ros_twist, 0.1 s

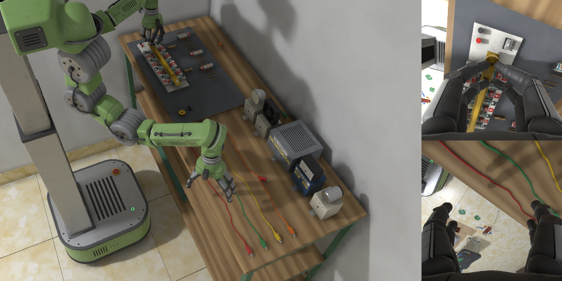R 330 -540 92, 1 -11 -99, 63 -77 9, 126, tips 18 -74 147, 18 74 147, -18 74 147, -18 -74 147. L 462 275 74, -1 1 -100, 96 27 0, 7, tips 17 11 146, 18 -12 146, -18 -11 146, -18 12 147. Base. Camera -49 -1109 1206, 33 52 -78, 88 -47 6

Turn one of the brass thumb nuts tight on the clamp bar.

right_twist: {linear: {x: 0.000, y: 0.000, z: 0.000}, angular: {x: 0.00, y: 0.00, z: 0.00}}
right_gripper: {position: 0.126}
right_thumb: {thumb_x: 0.000, thumb_y: 0.000, thumb_z: 0.000}
right_index: {index_x: 0.000, index_y: 0.000, index_z: 0.000}
right_middle: {middle_x: 0.000, middle_y: 0.000, middle_z: 0.000}
right_ring: {ring_x: 0.000, ring_y: 0.000, ring_z: 0.000}
left_twist: {linear: {x: -0.037, y: 0.006, z: -0.001}, angular: {x: -0.01, y: -0.04, z: -2.24}}
left_gripper: {position: 0.008}
left_thumb: {thumb_x: 0.000, thumb_y: 0.000, thumb_z: 0.000}
left_index: {index_x: 0.000, index_y: 0.000, index_z: 0.000}
left_middle: {middle_x: 0.000, middle_y: 0.000, middle_z: 0.000}
left_ring: {ring_x: 0.000, ring_y: 0.000, ring_z: 0.000}
cmd_vel: {linear: {x: 0.000, y: 0.000}, angular: {z: 0.00}}
